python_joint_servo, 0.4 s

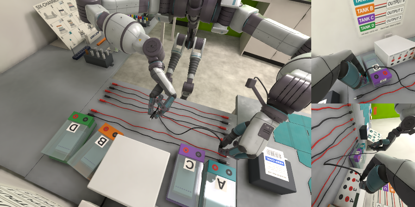R joints 132 38 -99 111 36 -45 3, 853 6 150, 80 -18 -57, 22 98 0, 0, tips 20 44 153, 24 71 154, 9 56 78. L joints 124 54 -80 87 82 -58 40, 905 279 153, -1 -32 -95, -100 1 1, 0, tips 21 -46 153, 25 -72 155, 9 -56 79. Torso joints 293. Base. Camera 1173 101 632, -60 -17 -78, -33 94 4
right.servo_j([2.306, 0.660, -1.721, 1.931, 0.625, -0.793, 0.052])
right.gripper.move(0.000)
right.move_thumb(0.020, 0.044, 0.153)
right.move_index(0.024, 0.071, 0.154)
right.move_middle(0.009, 0.056, 0.078)
left.servo_j([2.161, 0.947, -1.404, 1.523, 1.429, -1.012, 0.700])
left.gripper.move(0.000)
left.move_thumb(0.021, -0.046, 0.153)
left.move_index(0.025, -0.072, 0.155)
left.move_middle(0.009, -0.056, 0.079)
torso.move(0.293)
base.move(0.000, 0.000, 0.000)

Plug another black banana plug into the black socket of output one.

right.servo_j([2.344, 0.619, -1.764, 1.866, 0.734, -0.633, -0.063])
right.move_thumb(0.022, 0.052, 0.151)
right.move_index(0.025, 0.063, 0.153)
left.servo_j([2.109, 0.932, -1.348, 1.447, 1.563, -0.945, 0.643])
left.move_thumb(0.025, -0.063, 0.147)
left.move_index(0.027, -0.054, 0.148)
